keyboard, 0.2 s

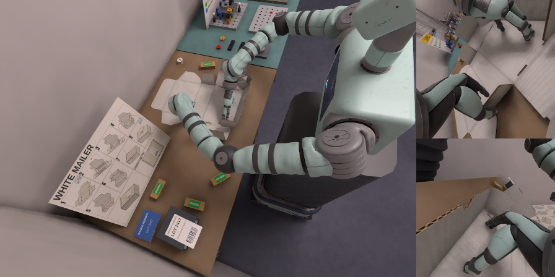R -4 883 583, -5 100 -1, -31 -2 -95, 81, tips 13 -8 103, 18 88 105, 3 90 105. L -188 844 544, -25 96 -10, -28 -17 -95, 15, tips 13 -20 105, 13 -59 105, 5 -36 62. Base. Camera 896, -10 89 44, 99 12 0

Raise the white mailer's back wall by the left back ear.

L> x4 thumb 0 -5 0 index 0 3 0
